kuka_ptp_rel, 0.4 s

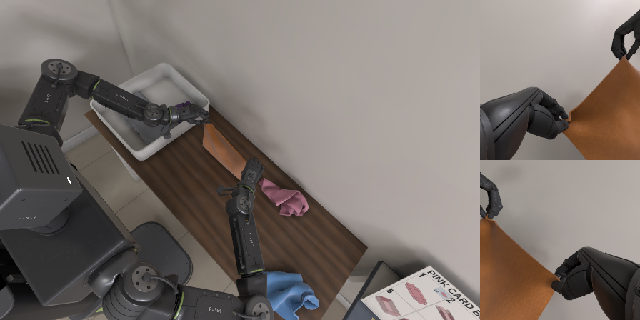R joints 44 54 -61 117 0 -34 71, 572 -121 1012, 57 33 -76, 72 26 65, 0, tips 13 35 103, 18 47 105, 4 46 105, -11 42 102, -24 43 92. L joints 81 59 -104 116 -20 -31 106, 571 130 1014, 55 -34 -76, -69 33 -65, 0, tips 13 -36 103, 19 -47 106, 3 -47 104, -10 -42 102, -23 -44 91. Torso joints 759. Base. Camera 188 -304 1828, 40 24 -89, 70 -70 13

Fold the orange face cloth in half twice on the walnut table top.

R: PTP_REL {A1 -10.33, A2 2.34, A3 1.22, A4 5.97, A5 -8.51, A6 -2.53, A7 3.55}
L: PTP_REL {A1 -5.23, A2 2.45, A3 -3.28, A4 6.28, A5 -6.05, A6 -5.95, A7 1.41}
L: GRIP(0.2)
